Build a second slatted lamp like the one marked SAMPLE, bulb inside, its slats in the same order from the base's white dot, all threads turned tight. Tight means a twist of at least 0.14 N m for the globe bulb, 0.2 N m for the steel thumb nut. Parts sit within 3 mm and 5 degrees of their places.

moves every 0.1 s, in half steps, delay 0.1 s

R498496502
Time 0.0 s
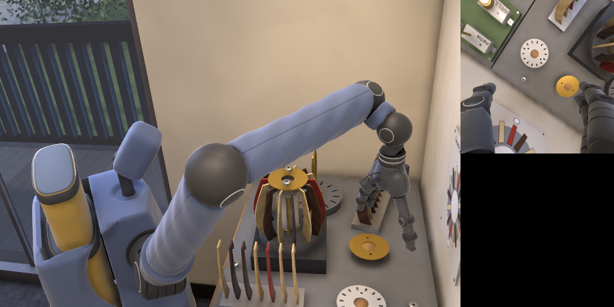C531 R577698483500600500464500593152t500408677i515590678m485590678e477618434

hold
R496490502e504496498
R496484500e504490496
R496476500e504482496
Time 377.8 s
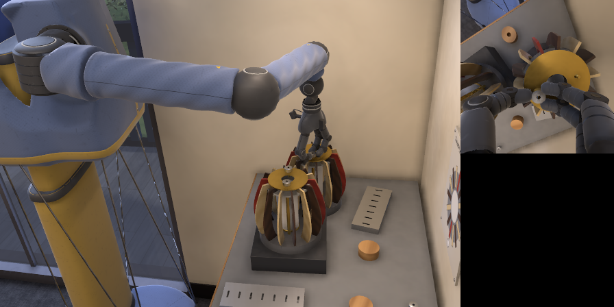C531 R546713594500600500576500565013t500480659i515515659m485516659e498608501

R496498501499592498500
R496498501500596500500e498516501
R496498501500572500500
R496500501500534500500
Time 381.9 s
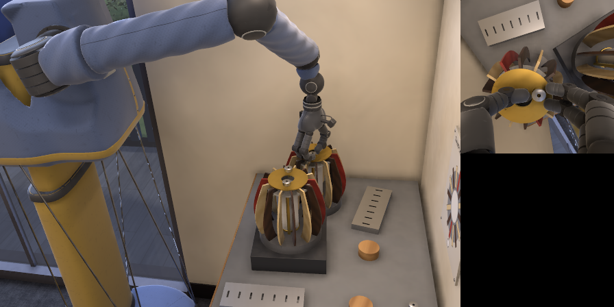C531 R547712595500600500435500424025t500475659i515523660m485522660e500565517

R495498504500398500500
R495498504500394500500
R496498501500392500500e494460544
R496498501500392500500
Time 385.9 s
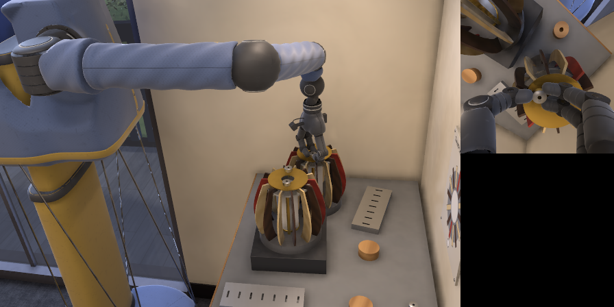C531 R547714593500600500475500597013t500482658i515517659m485518660e500592503

R496498501500598500500
R496498501500598500500e499532496
R496498501500598500500
R496498501500600500500
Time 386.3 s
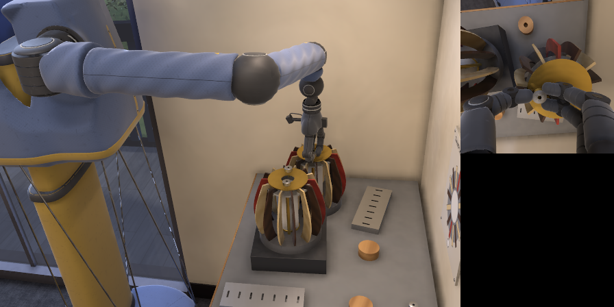C531 R546714594500600500547500589014t500482658i515517659m485518660e499598501

R497498503500600500500
R497498503500600500500e498528501
R497498503500586500500
R498498501500550500500
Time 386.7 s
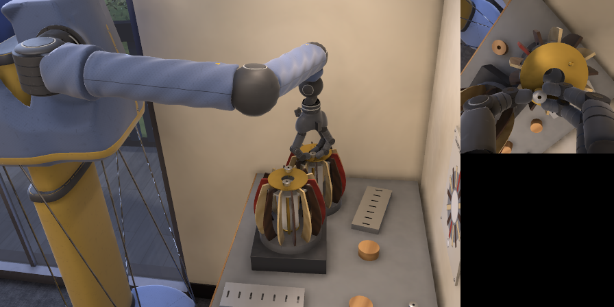C531 R546714594500600500594500534013t500482658i515517659m485518660e498605500

hold
R498498501
hold
R498498501500500500500
hold
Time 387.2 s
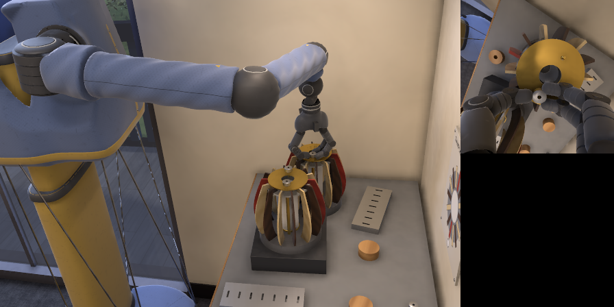C531 R546714594500600500598500521013t500482658i515517659m485517659e498607500

hold
hold
R498498501500490500500t500503499i500496499e504490505
R497498499500480500500t500501500i500499500m500499500e503474503
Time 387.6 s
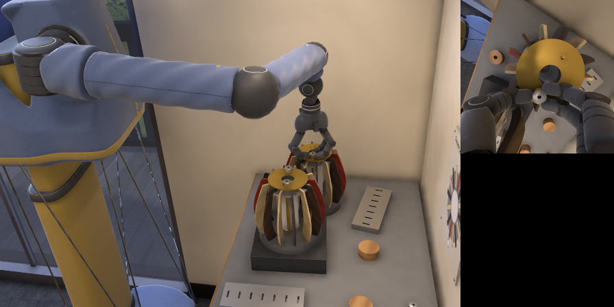C531 R546714594500600500598500521013t500482658i515517659m485517659e498607500

R499494498500460500500t500499500i500501500m500501500
R499492498500440500500t500498500i500502500m500503500
R497494499500420500500t500497499i500503499m500504500
R498490501500408500500t500496500i500502499m500504500
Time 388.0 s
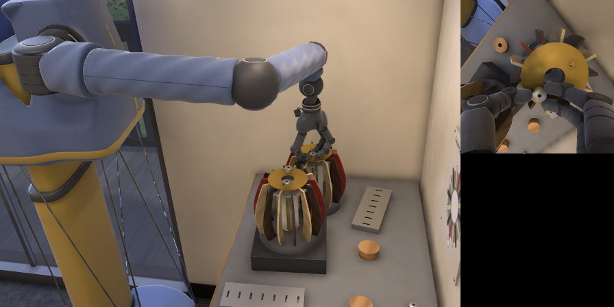C531 R546713593500600500585500552018t500480658i515521661m485519660e499602501

R500492500500402500500t500497500e505466507
R501496502498402501500
R501496504498402501500i500500499
R501496504500402500500
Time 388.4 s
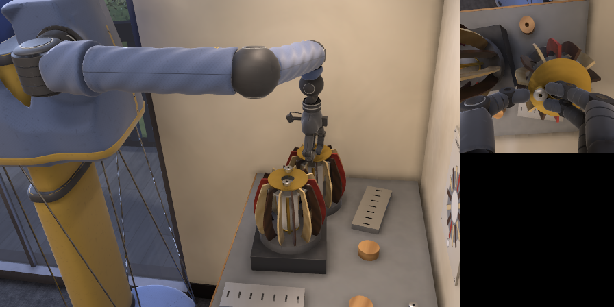C531 R547712593500600499529501596023t500477658i515523660m485522660e499595502

R501496502500402500500e503466508
R501498502500402500500i500500501
R501496504500402500500t500499501
R499498504500402500500e503468520
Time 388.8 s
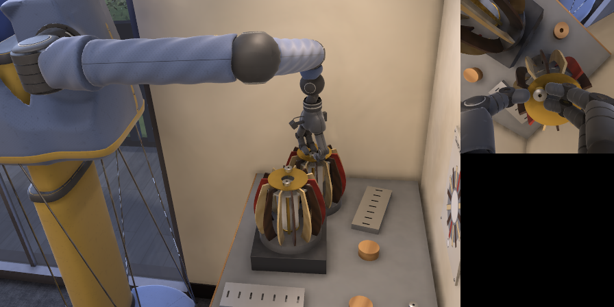C531 R547712593500600500457500590024t500476658i515523660m485522660e500587504

R499496504500400500500m500501500
R499496504500398500500
R499496504500398500500e502462525
R498498507500398500500
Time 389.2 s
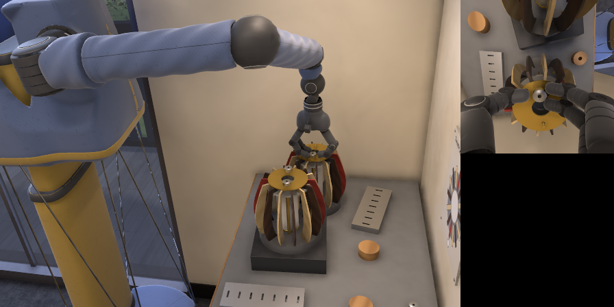C531 R548712594500600500407500536025t500475659i515522660m485523660e500580507

R498496507500398500500i500501500
R498498507500398500500
R499496504500398500500e500462530
R497498503500398500500
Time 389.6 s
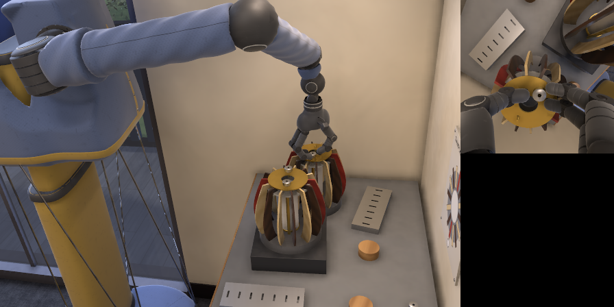C531 R548712594500600500408500461025t500475659i515523660m485523660e500571513

R495496504500396500500
R495498504500396500500e497460535
R497496503500394500500
R495496504500394500500
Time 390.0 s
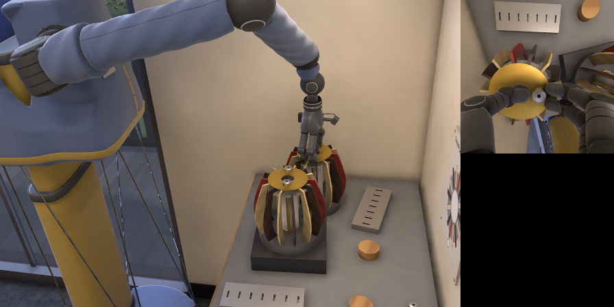C531 R547712595500600500462500408025t500475659i515523660m485523660e500561520

R494498502500394500500
R494498502500394500500e493460547
R496500501500392500500
R496500501500392500500
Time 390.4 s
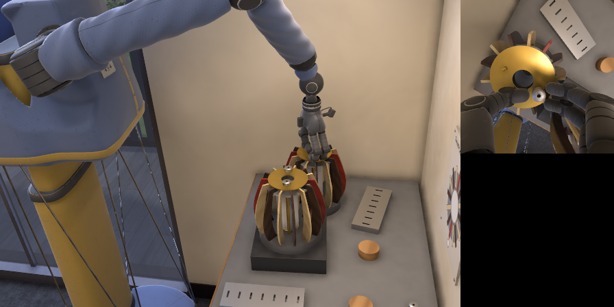C531 R547713595500600500540500408025t500475659i515523660m485523660e498551528

R496504499500394500500
R496504499500414500500
R496500501500456500500
hold
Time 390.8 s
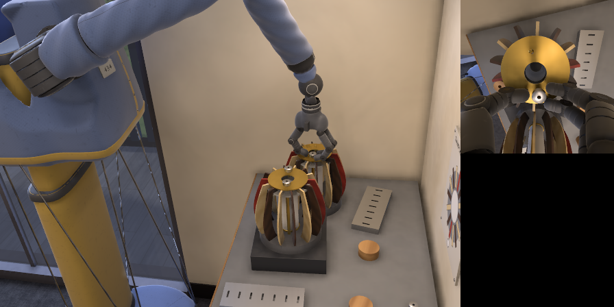C531 R546714594500600500589500454025t500475659i515523660m485523660e496544538

R498498501500500500500
hold
R499498503t500505500i500495500m500495500
R499498504500504500500e506514492
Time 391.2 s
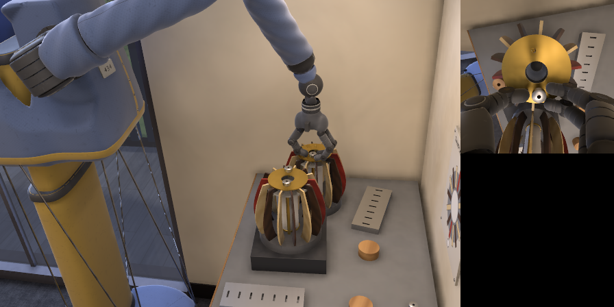C531 R546714594500600500590500456025t500475659i515523660m485523660e496544539

R499498504500506500500t500505500i500495500e506518487
R499498503500510500500t500503500i500495500m500495500e506518487
R498498501500522500500t500499499i500499500m500499500
R499498503499542498500t500501498i500499499m500498499
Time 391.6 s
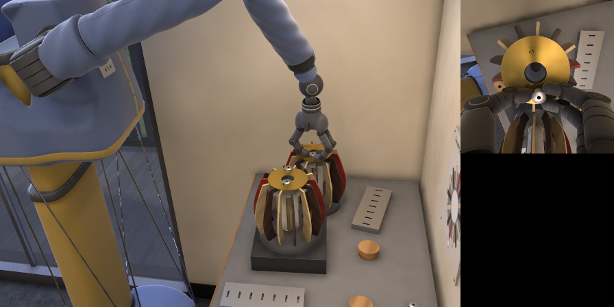C531 R546714594500600500586500450015t500480659i515518660m485518660e497545536

R498498505499564498500t500503497i500499498m500498498
R499498504500588500500
R499498504500602500500i500498499
R501498504500608500500t500503499i500497499m500497499
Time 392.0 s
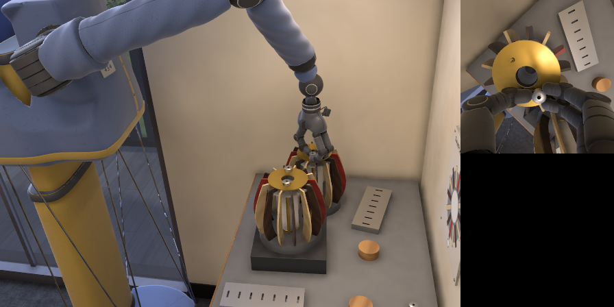C531 R546714595500600500548500412015t500480657i515517659m485518659e498551530

R501498504500608500500e509550465
R501498502500606500500t500505499i500496499m500495499
R503498501499604498500
R503498501500602500500i500496499m500495498
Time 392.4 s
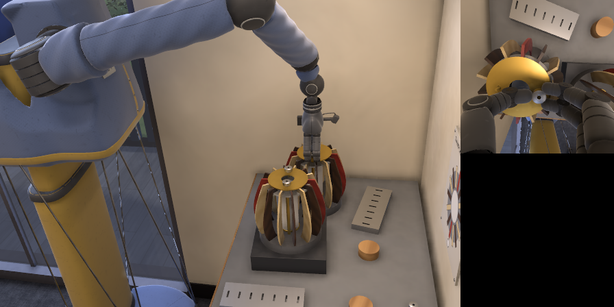C531 R547714595500600500470500404014t500481658i515517659m485518660e500560521

R502498499500602500500m500495498e505548473
R502498499500604500500
R500500500500604500500
R499498498500602500500e502544482
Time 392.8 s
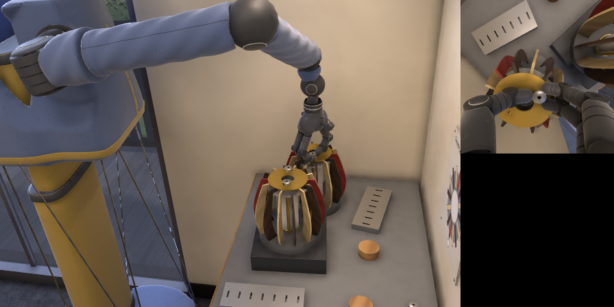C531 R548714594500600500412500452013t500481658i515517660m485518660e500570513

R499498498498604501500
R499500498498604501500
R499500498500604500500
R497498499499602498500e500544481
